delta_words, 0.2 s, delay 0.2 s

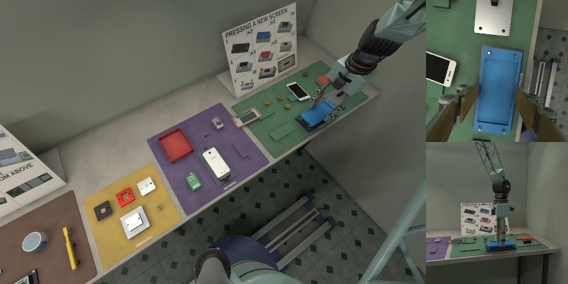R 492 686 522, 0 100 0, 53 0 -85, 75. Base. Camera 742, 0 89 46, 100 0 0

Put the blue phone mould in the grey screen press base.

R down 16 open 14
